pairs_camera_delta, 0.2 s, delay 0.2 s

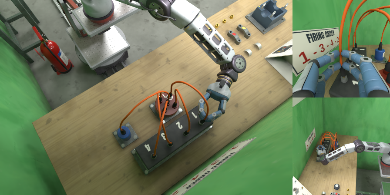R 229 74 765, -51 83 -23, -84 -44 31, 3, tips 18 -11 145, 18 8 145, -18 10 145, -18 -8 145. Base. Camera 926, -2 -34 -94

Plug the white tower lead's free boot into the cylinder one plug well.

position x=+1 y=+7 z=+25 rotation rx=+0.3 ry=-0.1 rz=+0.0 grip=-3 thumb thumb_x=+0 thumb_y=+35 thumb_z=-24 index index_x=+0 index_y=-45 index_z=-39 middle middle_x=+0 middle_y=-46 middle_z=-39 ring ring_x=+0 ring_y=+45 ring_z=-39 | base forward=+0 left=+0 turn_left=+0.0
